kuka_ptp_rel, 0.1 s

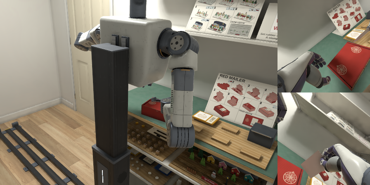R joints -23 19 -40 115 83 36 -84, 402 -57 1044, 79 11 -60, 59 9 80, 0, tips 21 53 120, 22 63 125, 4 58 121, -13 73 122, -32 91 109. L joints 30 72 -65 131 27 -46 64, 405 219 1049, -2 -17 -99, -98 22 -2, 40, tips 15 -19 124, 21 -74 125, 4 -73 125, -12 -74 121, -28 -78 109. Torso joints 925. Base. Camera -679 -656 1590, 69 60 -40, 67 -74 4

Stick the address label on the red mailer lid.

R: PTP_REL {A1 2.06, A2 -1.19, A3 -3.20, A4 -4.18, A5 -5.73, A6 3.59, A7 4.70}
L: PTP_REL {A1 1.50, A2 -2.36, A3 -0.67, A4 -0.84, A5 0.88, A6 -1.36, A7 -3.71}
L: GRIP(32.0)
L: SET_thumb({thumb_x 0.0, thumb_y -1.1, thumb_z 0.0})
L: SET_index({index_x 0.0, index_y 1.5, index_z 0.0})
L: SET_ring({ring_x 0.0, ring_y 1.4, ring_z 0.0})
L: SET_little({little_x 0.0, little_y 1.9, little_z 0.0})
